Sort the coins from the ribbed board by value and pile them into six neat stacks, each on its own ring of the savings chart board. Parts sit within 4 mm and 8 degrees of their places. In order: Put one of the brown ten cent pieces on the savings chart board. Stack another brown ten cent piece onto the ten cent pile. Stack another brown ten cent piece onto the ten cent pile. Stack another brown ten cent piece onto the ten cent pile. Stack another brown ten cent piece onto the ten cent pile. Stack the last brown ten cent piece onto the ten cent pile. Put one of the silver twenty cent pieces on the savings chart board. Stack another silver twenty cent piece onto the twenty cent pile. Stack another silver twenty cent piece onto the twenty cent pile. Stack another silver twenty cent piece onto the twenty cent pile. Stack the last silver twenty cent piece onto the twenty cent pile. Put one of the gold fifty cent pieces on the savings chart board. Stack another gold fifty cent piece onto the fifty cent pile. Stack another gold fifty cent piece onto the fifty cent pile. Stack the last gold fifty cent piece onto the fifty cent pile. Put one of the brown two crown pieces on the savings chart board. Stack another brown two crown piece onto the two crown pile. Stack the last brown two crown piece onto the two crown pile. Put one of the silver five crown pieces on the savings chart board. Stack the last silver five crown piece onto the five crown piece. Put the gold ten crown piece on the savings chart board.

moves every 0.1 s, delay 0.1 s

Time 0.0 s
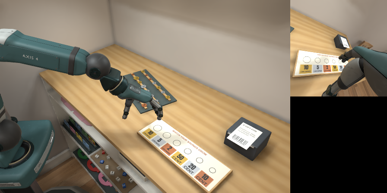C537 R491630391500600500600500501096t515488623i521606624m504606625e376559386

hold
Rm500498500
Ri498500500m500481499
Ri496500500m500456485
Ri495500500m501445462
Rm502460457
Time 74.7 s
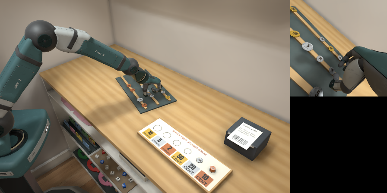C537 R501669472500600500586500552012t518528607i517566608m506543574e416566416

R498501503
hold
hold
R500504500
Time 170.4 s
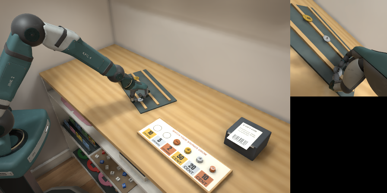C537 R485673466500600500585500553014t517526606i517566608m507544574e409559413

R500496499m500500497
R500492499t500506498i501493498m500500497
R502489496500501500500m500500497
R505487491500502500500m500500497
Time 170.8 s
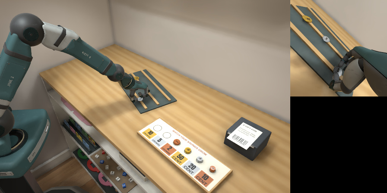C537 R485671466500600500585500553013t517526607i518565608m507544570e408559413

R510486481500504500500m500500497
R514487471500506500500
R519491461500509500500m500500497
R523497454500510500500
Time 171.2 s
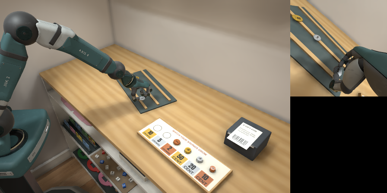C537 R489666458500600500588500548013t517527607i518565608m507544566e407556408

R525500451499510500500
R525500450499511500500m500501498
R524500449500511500500
R524500449500511500500
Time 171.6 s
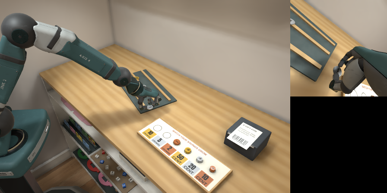C537 R499665439500600500594500534013t517527607i518565608m507544564e409556402

R525503449500510500500
R524506450499510500500
R521508455499509500500
R517508463500507499500
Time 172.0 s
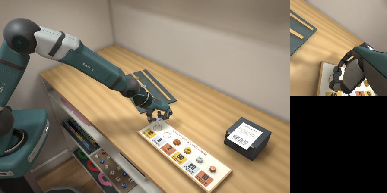C537 R509666418499600500598500519013t517527607i518565608m507545563e414558395

R513507474500505499500
R508507482500503500500
R504505490
R501501496
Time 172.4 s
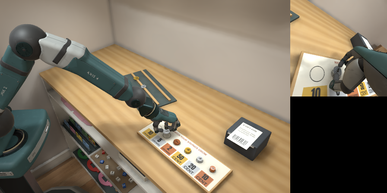C537 R514670406500600500599500511013t517527607i518565608m507545563e418561392

R500500499500500499500
hold
hold
R499504500
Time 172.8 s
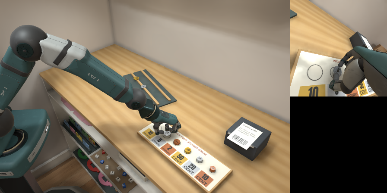C537 R514670405500600500599500510013t517527607i518565608m507545563e419561391

R499507500
R500507500
R500504500t500504498i500495498
R500502500t500502499i500498499
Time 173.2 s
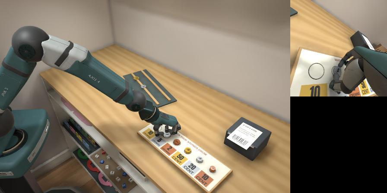C537 R514672405500600500599500510013t517527607i518565608m507545563e420562391

Rt500499500i500501500
Rt500497501i500503500
hold
Rt500499500
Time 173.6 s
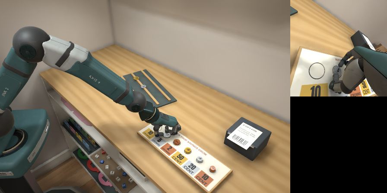C537 R514673405500600500599500510016t517525607i517567608m507545563e420562391

Rt500498499i500503500
R500496500i500502500
R499492500
R498489504500499500500i500501500m500499504
R497487509500498500500m500498507
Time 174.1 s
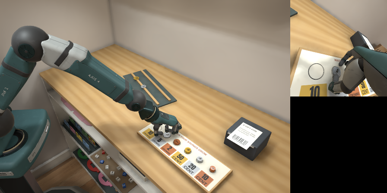C537 R514671405500600500599500510019t517523606i517570608m507545563e419561391

R495486518500496500500t500501500m500499508
R492487528500494501500m500500506
R489492538500493501500i500499500m499501505
R487497545500491500500
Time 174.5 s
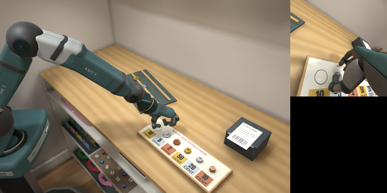C537 R512666413500600500599500516018t517523606i517571608m507543571e416559394

R486500548500491500500
R486501549500491500500
R486501549500491500500
R486500549500491500500
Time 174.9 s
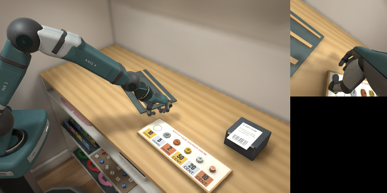C537 R507665432500600500596500529018t517524606i517570608m506544574e413558400

R485499549500491500500
R485500550500491500500
R485500550500491500500
R486500549500491500500
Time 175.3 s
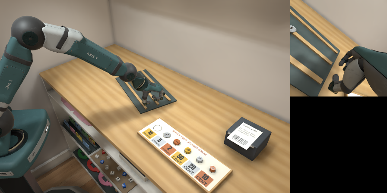C537 R500665455500600500590500544018t517524606i517570608m506544574e412560410

R485500548501491500500
R485500549501492500500
R485503549501492500500
R486506547500492500500
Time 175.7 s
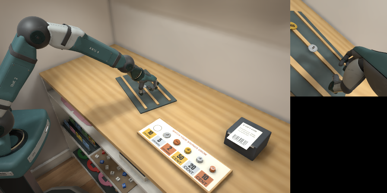C537 R495665476500600500583500555018t517524606i517570608m506544574e412564418

R487508542500493500500
R489507535501494500500
R492507525501496499500
R494507515500497500500
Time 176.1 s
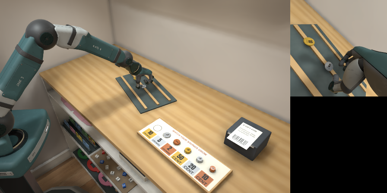C537 R491668491500600500578501563018t517524606i517570608m506544574e413567424

R497504508500499500500
hold
hold
hold
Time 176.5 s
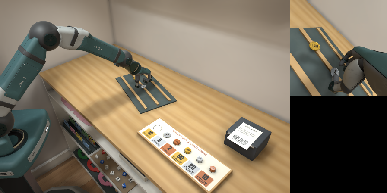C537 R489670495500600500576500565018t517524606i517570608m506544574e413569426

R500504499
R500508499
R500508500
R500505500
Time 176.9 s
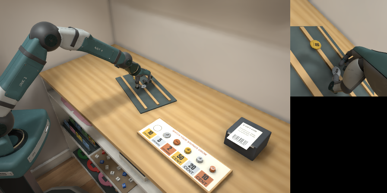C537 R489672495500600500576500565018t517524606i517570608m506544574e414570426

hold
hold
Rt500505500i500495500
hold
Ri500495500
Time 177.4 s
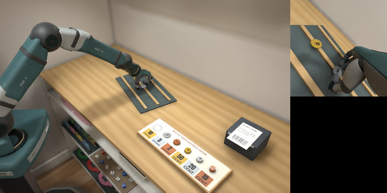C537 R489673495500600500576500565016t517525606i517569608m506544574e414571427

Rt499498499i500499499
Rt500500499i501497498m500500499
Rt500503498i501495497m501500497
Ri501495498
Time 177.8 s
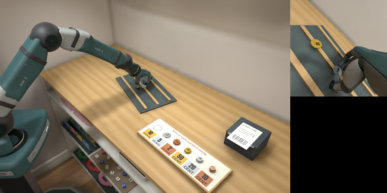C537 R489673495500600500576500565014t517526606i518566608m506544574e414571427

R500496500t500505499m500500497
R500492499t500502499i501496499m500500497
R501488496i500497499m500500497
R502487491500502500500m500500497
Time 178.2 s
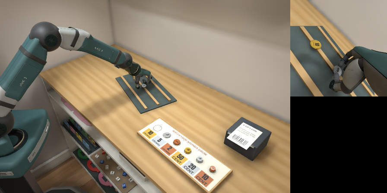C537 R489671495500600500576500565013t517527607i518566608m506544570e414570426

R505486482500503500500
R509487472500505500500
R512491462500507500500
R513497455500508500500
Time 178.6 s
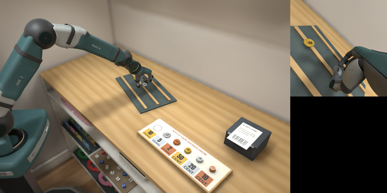C537 R491666488500600500579500561013t518527607i517566608m506544567e412566422

R514500452500508500500
R515500452499508500500t499501499
R515499452499509500500
R515500451500509500500
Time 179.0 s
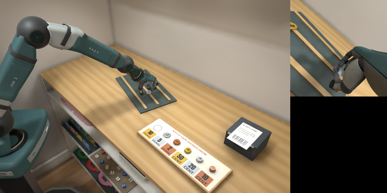C537 R497665468500600500586500551013t518527607i517566608m506544567e412561413

R514500451500509500500
R515500451500509500500
R515500451499509500500
R515500451499509500500
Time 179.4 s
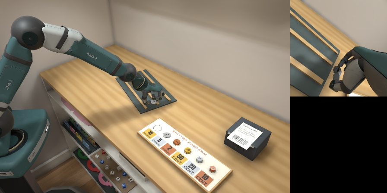C537 R502665448500600500592500539013t517527607i517566608m506544567e413559406

R515499450500510500500t500502499i501496499m500500499
R514500450500510500500
R514503450499509500500
R514506452499509500500t500503498i501495498m500501499
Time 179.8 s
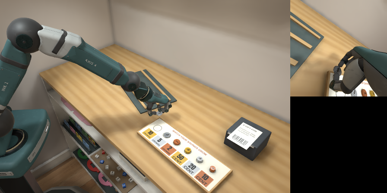C537 R508665427500600501597500525013t517527607i518566608m506544566e414558398

R513507457500508500500m500501498
R510506464500507500500t500504498i501494497m500501498
R507506474500505500500t500503498m500500498
R505506483i501495498
